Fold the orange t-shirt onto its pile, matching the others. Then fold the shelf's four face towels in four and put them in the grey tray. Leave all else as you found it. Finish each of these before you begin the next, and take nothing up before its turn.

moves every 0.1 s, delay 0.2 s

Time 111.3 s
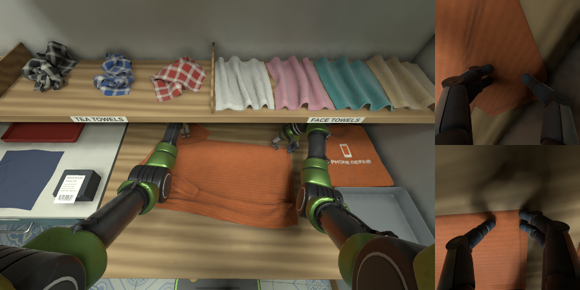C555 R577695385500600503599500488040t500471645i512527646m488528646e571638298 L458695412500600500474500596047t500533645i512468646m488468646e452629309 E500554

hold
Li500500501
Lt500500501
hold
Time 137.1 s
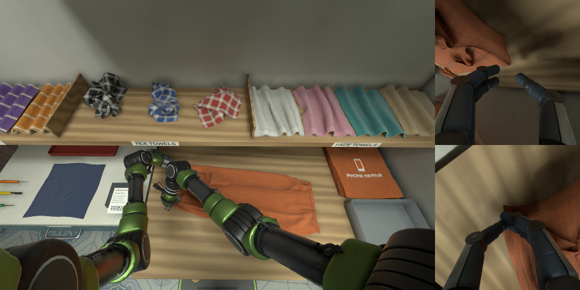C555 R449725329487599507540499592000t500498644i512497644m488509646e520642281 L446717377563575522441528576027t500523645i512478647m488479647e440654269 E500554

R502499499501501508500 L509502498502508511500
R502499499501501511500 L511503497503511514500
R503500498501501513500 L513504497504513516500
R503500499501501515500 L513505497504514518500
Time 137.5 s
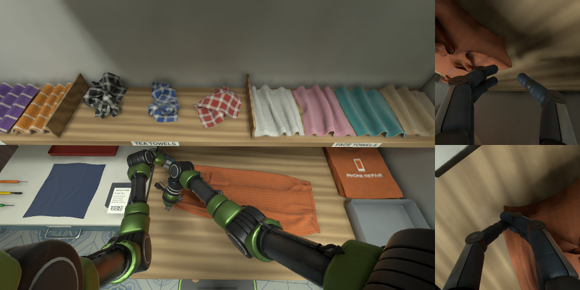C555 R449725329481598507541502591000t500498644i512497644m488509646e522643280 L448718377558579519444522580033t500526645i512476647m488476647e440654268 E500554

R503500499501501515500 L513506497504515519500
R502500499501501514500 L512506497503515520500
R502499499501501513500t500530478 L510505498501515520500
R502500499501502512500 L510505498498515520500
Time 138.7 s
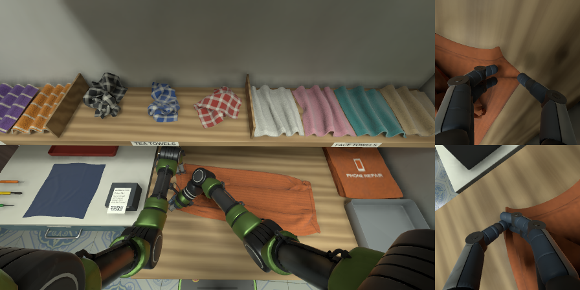C555 R449725329444582511542517589000t500499644i512496644m488509646e534650272 L455725375503600500485501599033t500526645i512476647m488476647e448653273 E500554

L500509499
R500500499500500501500
L500503499500500500500
hold
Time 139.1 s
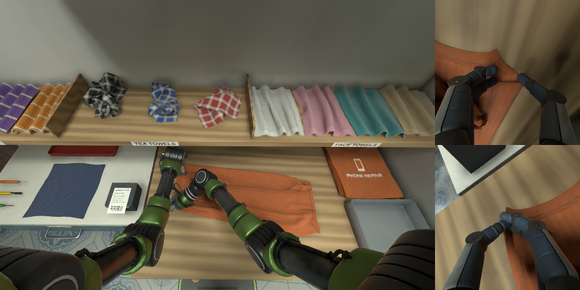C555 R449725329441580512542518589000t500499644i512496644m488509646e535651272 L455728375500600500488500599033t500526645i512476647m488476647e448653274 E500554

hold
R501499499
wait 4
L501500499
L501501499
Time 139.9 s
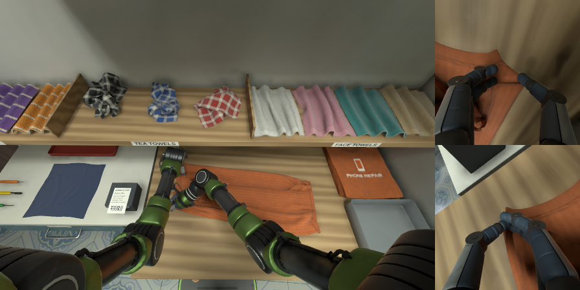C555 R449725329441580512542518589000t500499644i512496644m488509646e535651272 L455728375500600500488500599033t500526645i512476647m488476647e448652274 E500554

L501502499
L500502499
L500503499
hold
hold
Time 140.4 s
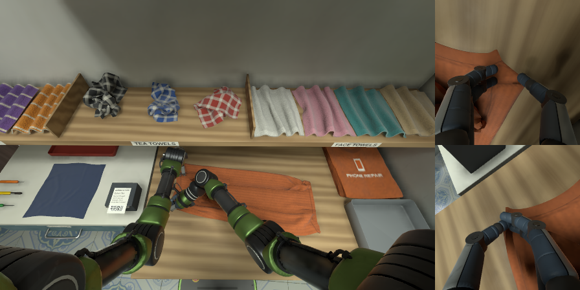C555 R449725329441580512542518589000t500499644i512496644m488509646e535651272 L455729375500600500488500599033t500526645i512476647m488476647e448652274 E500554

L500501499
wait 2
Lt500495500i500504500m500504500
L501501497
Lt500495500m500505500
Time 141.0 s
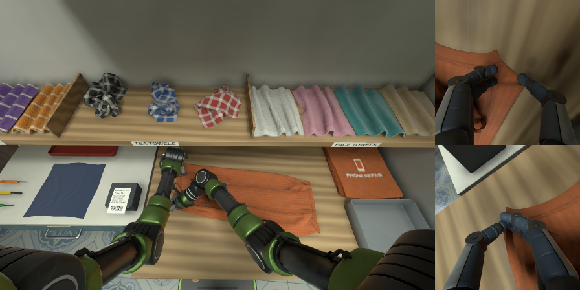C555 R449725329441580512542518589000t500499644i512496644m488509646e535651272 L455729376500600499488501599033t500526645i512476646m488476646e448652275 E500554

L501501496t500495500i500504500m500504500
L501501496t500495500i500504500m500504500
L501502495t500495500m500504500
L501502495t500495500i500504500m500504500
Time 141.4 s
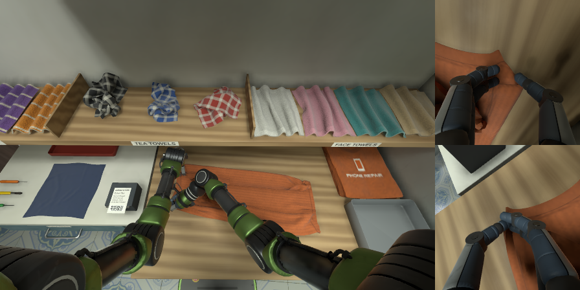C555 R449725329441580512542518589000t500499644i512496644m488509646e535651272 L455729375500600499488501599022t500519645i512480646m488480646e448653274 E500554

L501501495t500495500m500504500
L501501495t500495500i500503501m500504501
L501502496t500495500i500503501m500504501
L501502496t500495500i500503501m500504501
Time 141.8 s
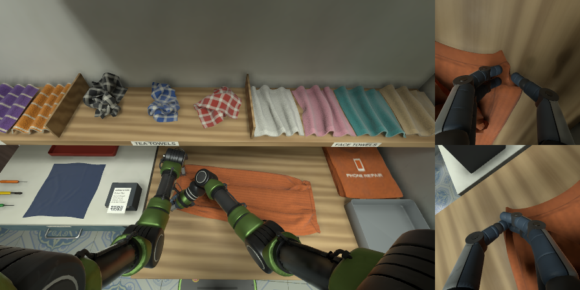C555 R449725329441580512542518589000t500499644i512496644m488509646e535651272 L455729374500600499488501599012t500513645i512484646m488484646e448653273 E500554

L501502495t500495500i500504500m500505500
Lt500495500i500504500m500505500
Lt500495500i500504500m500505500
L500501498t500495500i500504501m500505500
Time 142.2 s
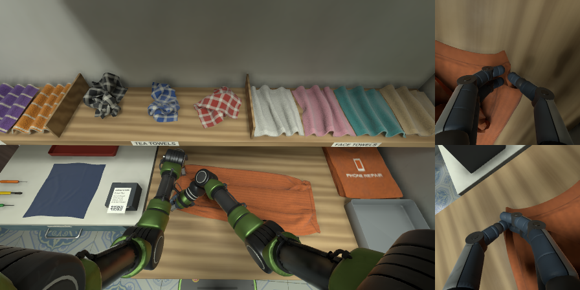C555 R449725329441580512542518589000t500499644i512496644m488509646e535651273 L455729373500600499488501599002t500508646i512488646m488489646e448653272 E500554

L500502498t500495499i500504500m500505500
Lt500496500i500505500m500505500
Li500505500m500506500
Li500505500
